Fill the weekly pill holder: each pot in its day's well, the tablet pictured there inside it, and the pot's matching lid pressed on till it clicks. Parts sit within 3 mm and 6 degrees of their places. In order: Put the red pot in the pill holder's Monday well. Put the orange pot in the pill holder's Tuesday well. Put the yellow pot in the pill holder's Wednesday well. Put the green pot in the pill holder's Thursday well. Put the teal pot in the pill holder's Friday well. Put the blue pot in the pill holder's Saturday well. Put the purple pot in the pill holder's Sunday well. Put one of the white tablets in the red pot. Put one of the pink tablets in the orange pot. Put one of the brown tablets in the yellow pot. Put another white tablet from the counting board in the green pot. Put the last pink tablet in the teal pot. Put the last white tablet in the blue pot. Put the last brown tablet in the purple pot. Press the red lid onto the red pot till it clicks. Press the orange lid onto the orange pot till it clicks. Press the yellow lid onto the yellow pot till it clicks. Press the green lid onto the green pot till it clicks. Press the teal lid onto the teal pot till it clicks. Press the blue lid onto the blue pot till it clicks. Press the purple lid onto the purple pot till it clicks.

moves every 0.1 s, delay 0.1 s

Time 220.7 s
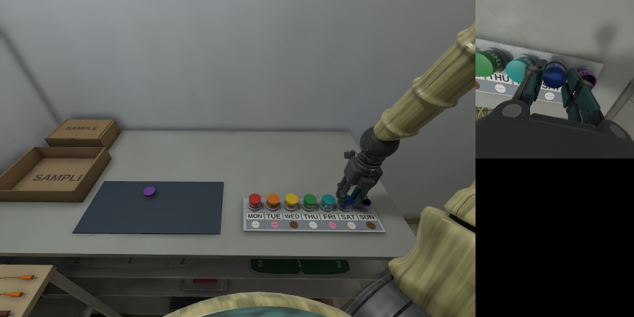C542 R591644362500600500600500490038e598474320 E476542

hold
R500512500
hold
R500511500
R500506500
R500501500
R500500500
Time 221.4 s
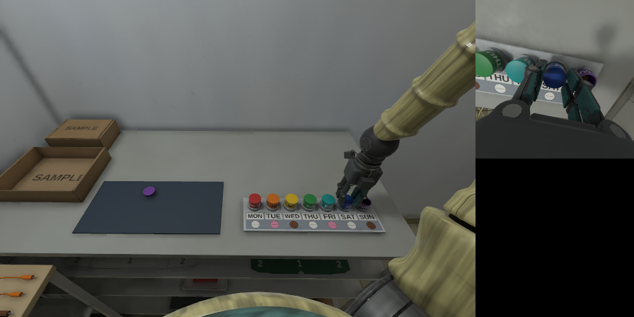C542 R591644362500600500600500490038e597474319 E476542

R500500499501500500510
R499500500501500500508
hold
hold
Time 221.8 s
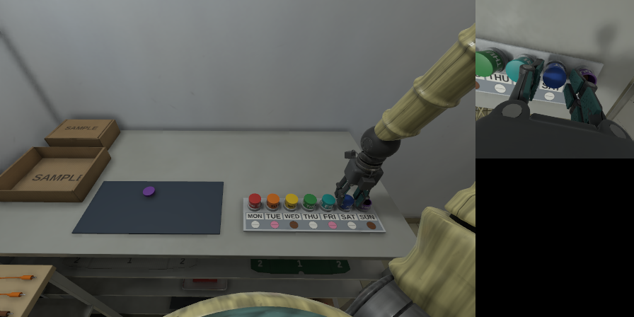C542 R590644362500600500600500490049e597473319 E476542

R500498499
R499490499
R496483500
R485482501
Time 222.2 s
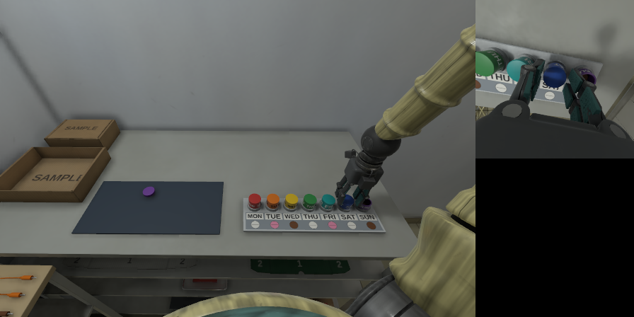C542 R590642361500600500600500490047e598472316 E476542

R473486501
R460493503
R451498505
R448499505e467497516
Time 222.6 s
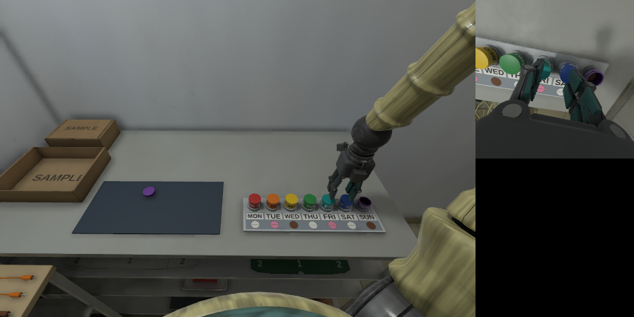C542 R579636362500600500600500490047e590468315 E476542

R448499504e468498514
R448499504
R447500504
R447500505
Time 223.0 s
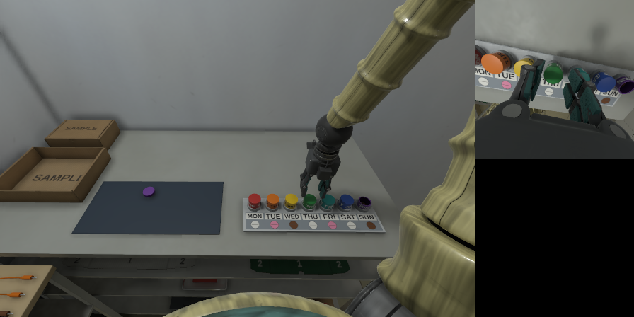C542 R556636364501600500600499490047e572467322 E476542

R448499505500500501508
R448499505
R447500504
R447500505
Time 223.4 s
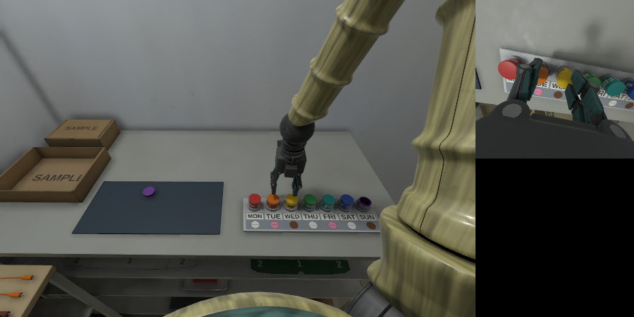C542 R534636366501600500600499490055e554467326 E476542

R447499505
R448499505e471504504
R448499505e472505504
R447499505e471506503
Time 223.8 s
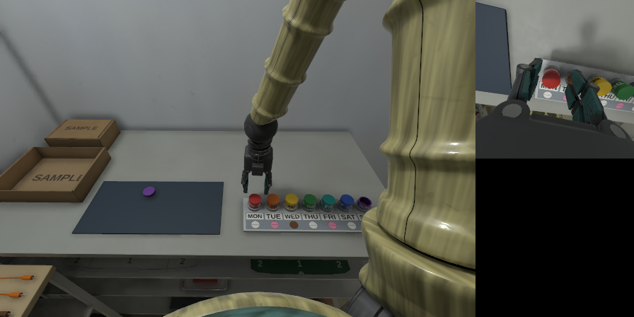C542 R511636367501600500600499490055e538468327 E476542

R447500506e470507503
R447499506e470507503
R447499505e470507502
R448499505e470508501
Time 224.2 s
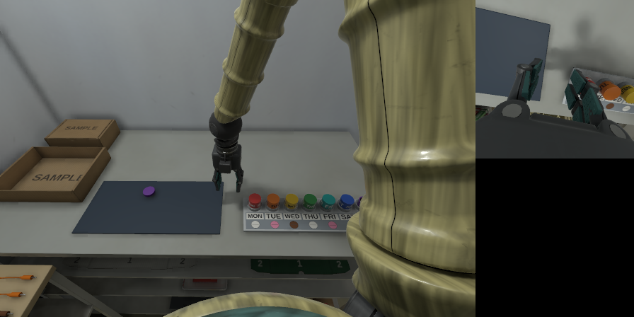C542 R488636369500600500600500490055e524471328 E476542

R447500505e471510501
R447500505e471510501
R448499505e471511500
R448499505e472512500
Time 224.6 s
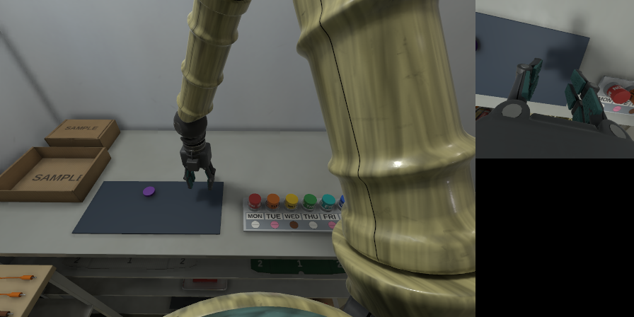C542 R464636371500600499600500490055e510475328 E476542

R448499505e472513500
R448500505e471514499
R448500505e472514499
R450500504e473515500
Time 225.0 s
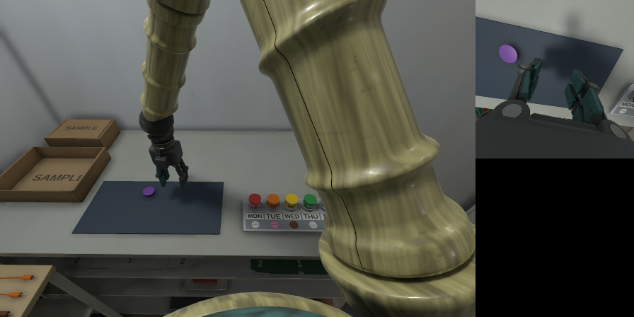C542 R442636373500600499600500490055e496480327 E476542

R455500504e475514499
R462505503e478515501
R470510503e481516503
R482518502e484516505
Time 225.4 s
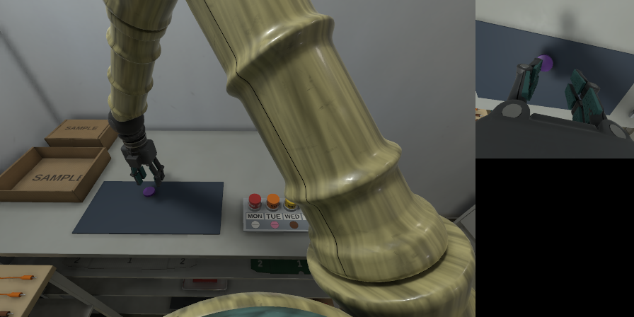C542 R422637374500600499600500490055e485487327 E476542

R491523501e488516507
R497520500501500500500e492512506
R500512500e495507504
R500505500e498502502
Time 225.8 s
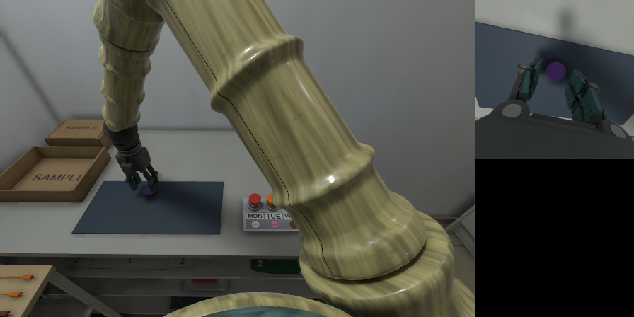C542 R416645374500600500600500490055e479494330 E476542

Re499501500
R500500500
hold
hold
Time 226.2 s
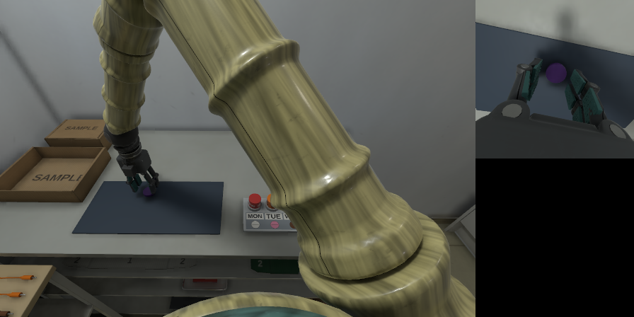C542 R416647374500600500600500490055e478495330 E476542

R501506500
R502512500
R501513500
R501510500
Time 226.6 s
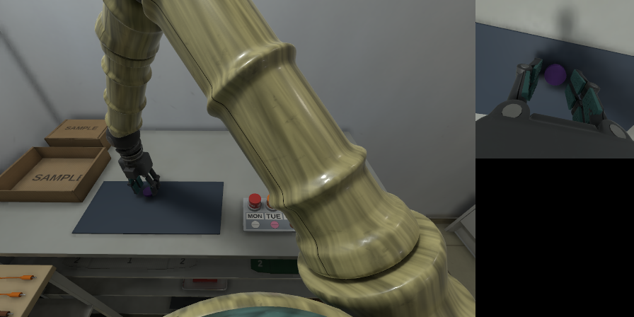C542 R417650374500600500600500490055e477496331 E476542

hold
R500501499
R499500500500500500460
R500500500500500500460
